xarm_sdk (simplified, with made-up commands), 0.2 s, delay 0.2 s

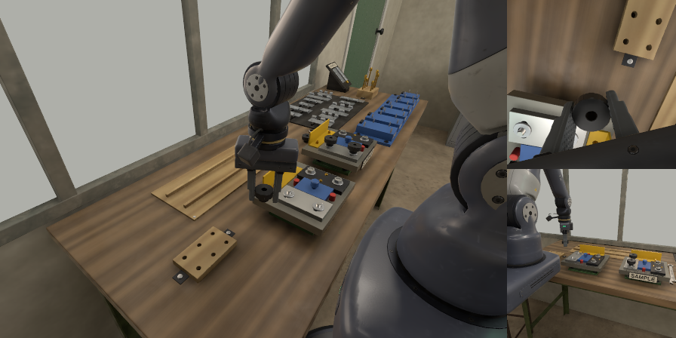R 375 -4 108, 0 1 -100, 87 49 1, 37. Base. Camera 157 352 438, 48 -69 -54, -81 -58 2
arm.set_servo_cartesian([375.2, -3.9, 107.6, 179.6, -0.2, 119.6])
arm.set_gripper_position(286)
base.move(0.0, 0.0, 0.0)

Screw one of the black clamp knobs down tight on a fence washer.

arm.set_servo_cartesian([313.2, -62.6, 114.9, 180.2, -0.2, 135.9])
arm.set_gripper_position(0)
